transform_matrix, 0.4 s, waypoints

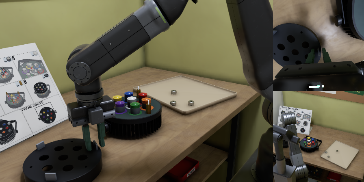R 456 303 46, 0 0 -100, -35 -94 0, 26. Base. Camera -49 677 414, 64 -69 -34, -74 -67 -4
matrix: 0.936 -0.351 -0.002 0.456 -0.351 -0.936 -0.003 0.303 -0.001 0.003 -1.000 0.046; gripper: 0.026
base: 0.000 0.000 0.000

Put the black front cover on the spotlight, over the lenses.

matrix: 0.936 -0.351 -0.001 0.456 -0.351 -0.936 -0.002 0.303 0.000 0.002 -1.000 0.047; gripper: 0.000
